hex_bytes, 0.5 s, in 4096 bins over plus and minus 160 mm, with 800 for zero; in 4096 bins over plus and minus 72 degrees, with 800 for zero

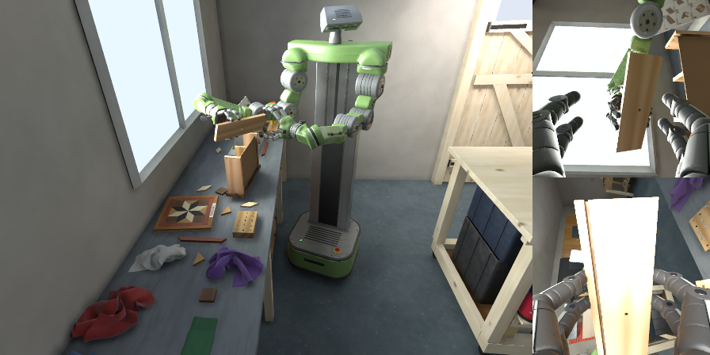R -169 519 1310, 63 26 -73, -24 96 14, 73, tips 18 -46 146, 18 43 146, -18 43 146, -18 -46 146. L -9 483 1279, -67 0 74, 0 100 0, 102, tips 19 59 147, 18 -59 147, -18 -59 147, -18 59 147. Base. Camera 1729, -2 51 86, 100 5 0

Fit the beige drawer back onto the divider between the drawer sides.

7225C7AA49638028778AB8008008008008008008008008008008008008017FD7FA7FE8017F82FD800800800800800800800800800800800800800800800
